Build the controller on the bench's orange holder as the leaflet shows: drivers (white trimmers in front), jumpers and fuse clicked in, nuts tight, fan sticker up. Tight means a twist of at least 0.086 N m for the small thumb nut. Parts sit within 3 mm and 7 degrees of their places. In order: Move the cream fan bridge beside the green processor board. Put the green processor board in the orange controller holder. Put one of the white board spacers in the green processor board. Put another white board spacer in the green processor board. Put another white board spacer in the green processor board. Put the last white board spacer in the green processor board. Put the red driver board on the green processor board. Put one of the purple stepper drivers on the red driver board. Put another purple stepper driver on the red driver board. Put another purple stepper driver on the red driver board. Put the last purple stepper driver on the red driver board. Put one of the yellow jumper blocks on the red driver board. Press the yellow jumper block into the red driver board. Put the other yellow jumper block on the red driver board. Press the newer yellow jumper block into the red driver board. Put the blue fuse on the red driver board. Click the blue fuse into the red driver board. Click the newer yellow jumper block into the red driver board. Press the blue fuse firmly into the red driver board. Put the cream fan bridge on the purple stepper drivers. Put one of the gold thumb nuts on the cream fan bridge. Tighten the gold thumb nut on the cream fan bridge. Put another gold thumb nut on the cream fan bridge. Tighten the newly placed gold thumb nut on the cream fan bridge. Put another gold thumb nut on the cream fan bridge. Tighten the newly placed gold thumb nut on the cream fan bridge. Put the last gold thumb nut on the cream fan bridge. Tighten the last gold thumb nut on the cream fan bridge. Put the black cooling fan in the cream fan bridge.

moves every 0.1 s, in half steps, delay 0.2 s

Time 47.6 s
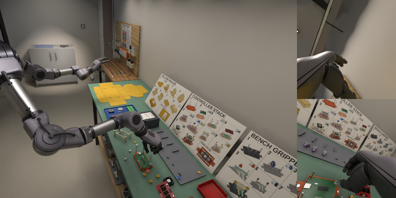C526 R515656418499600500599501513020t515530624i522564626m505564625r489540566l473538559e422606369 L416611623562523575466594500096t515512623i526395624m505394625r484394622l460398603e319605535

R453500594502456500500
R453502592500456500500
R456510586500460500500
R463524573500466500500
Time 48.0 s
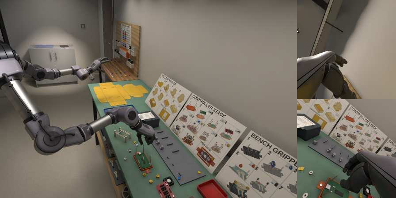C526 R506656435500600500592500539020t515530624i522564626m505564625r489540566l473538559e419612375 L416611623562523575466594500096t515512623i526395624m505394625r484394622l460398603e319605535

R476540547502476500500
R485556528502486500500
R493560511
R498556502
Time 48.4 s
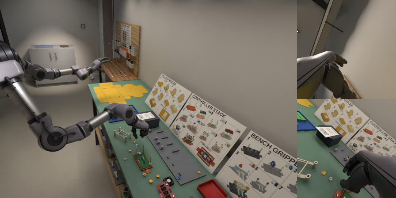C526 R499661450500600500580500560020t515530624i522565626m505564625r489540566l473538559e415619386 L416611624562523575466594500096t515512623i526395624m505394625r484394622l460398603e319605535

R500540500500500500500
R500524500
R500512500
hold
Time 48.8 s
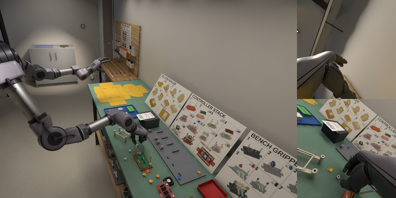C526 R498672451500600500578500562020t515530624i522565626m505564625r489540566l473538559e412622390 L416611623562523575466594500096t515512623i526395624m505394625r484394622l460398603e319605535

hold
hold
R499510506
R495522511
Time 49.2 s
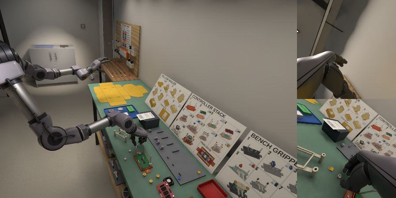C526 R498674451500600500578500562020t515530624i522565626m505564625r489540566l473538559e411622391 L416611623562523575466594500096t515512623i526395624m505394625r484394622l460398603e319605535

R496524513
R497518506t500501500i500498500m500498500
R498512502t500505500i499494500m500495500
R500508500m500495500
